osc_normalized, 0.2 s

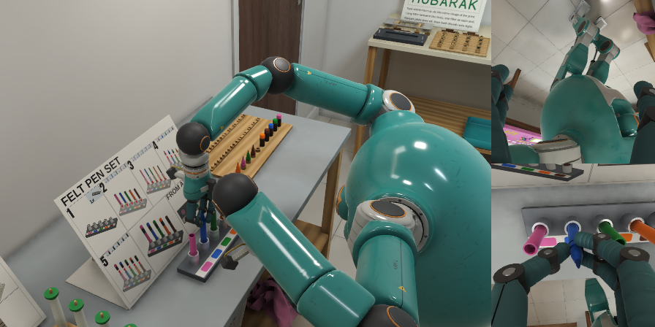R 494 114 120, -1 -5 -100, -18 -98 5, 3, tips 0 -11 144, 12 9 146, -12 10 146. L 248 320 210, -34 -24 -91, 60 -80 -1, 126, tips 0 75 145, 12 -74 147, -12 -74 147. Base. Camera 152 947 888, 22 -80 -56, -96 -27 0

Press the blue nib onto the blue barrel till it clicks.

[0.000, 0.002, -0.037, 0.000, 0.000, 0.000, 1.00, 0.000, 0.000, -0.006, 0.000, -0.006, -0.006, 0.000, -0.006, 0.000, 0.000, 0.000, 0.000, 0.000, 0.000, 0.000, -1.00, 0.000, 0.000, 0.000, 0.000, 0.000, 0.000, 0.000, 0.000, 0.000, 0.000, 0.000, 0.000]
